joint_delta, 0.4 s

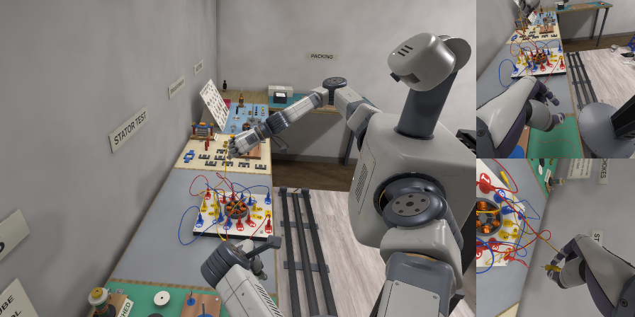R joints 112 71 -124 127 37 -32 1, 553 -252 238, 70 -26 -66, 34 94 0, 1, tips 15 35 124, 17 57 126, 7 45 63, -10 43 56, -22 42 51. L joints 54 72 -69 121 115 -58 -21, 344 179 156, -45 -21 -87, -42 91 0, 8, tips 15 -31 125, 15 -63 125, 6 -43 74, -10 -40 66, -21 -39 59. Torso joints 720. Base. Camera 300 658 744, 21 -85 -48, -97 -25 3

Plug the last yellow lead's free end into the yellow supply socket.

R616640513458876484087499t502510497i501491497m500500500r500500500l501499501 L501500501500501499500499t500500500i500500500m500500500r500500500l500500500 T499
